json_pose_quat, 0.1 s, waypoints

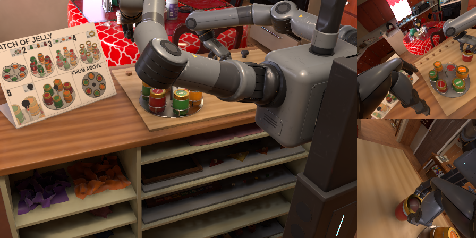R 591 -55 104, 2 0 -100, -88 -48 -1, 51, tips 16 13 123, 27 80 125, 6 80 124, -14 43 56. L 500 339 318, -3 -18 -98, -98 18 0, 94, tips 17 9 123, 28 -100 125, 6 -103 124, -13 -40 66. Base. Camera -694 875 870, 73 -42 -54, -48 -88 4
{"right": {"position": [0.591, -0.055, 0.104], "rotation": [0.004, -0.859, 0.512, -0.007], "gripper": 0.051, "thumb": [0.016, 0.013, 0.123], "index": [0.027, 0.080, 0.125], "middle": [0.006, 0.080, 0.124], "ring": [-0.014, 0.043, 0.056]}, "left": {"position": [0.500, 0.339, 0.318], "rotation": [0.070, 0.639, -0.764, 0.058], "gripper": 0.094, "thumb": [0.017, 0.009, 0.123], "index": [0.028, -0.100, 0.125], "middle": [0.006, -0.103, 0.124], "ring": [-0.013, -0.040, 0.066]}, "base": [0.000, 0.000, 0.000]}

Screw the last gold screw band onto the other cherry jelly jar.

{"right": {"position": [0.591, -0.054, 0.102], "rotation": [0.003, -0.858, 0.513, -0.002], "gripper": 0.037, "thumb": [0.019, 0.043, 0.117], "index": [0.026, 0.065, 0.123], "middle": [0.006, 0.064, 0.121]}, "left": {"position": [0.500, 0.340, 0.317], "index": [0.029, -0.101, 0.125], "ring": [-0.013, -0.040, 0.065]}}
